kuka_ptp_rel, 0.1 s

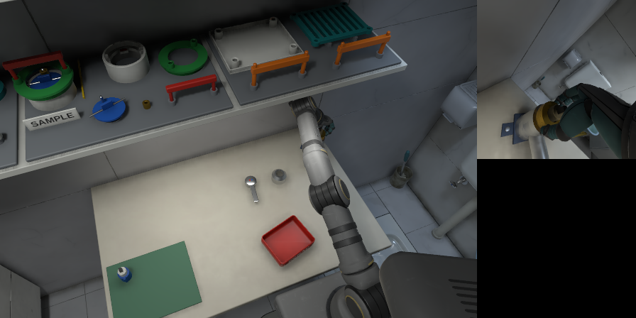R joints -6 66 -42 37 2 75 77, 626 -181 107, 0 0 -100, 2 -100 0, 39, tips 13 13 104, 17 66 105, 3 64 105. Torso joints 506. Base. Camera -10 374 1053, 54 -21 -81, -34 -94 1

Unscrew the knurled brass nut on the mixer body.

PTP_REL {A1 -2.15, A2 -4.89, A3 1.05, A4 9.27, A5 -1.00, A6 -8.99, A7 -7.06}
GRIP(24.3)
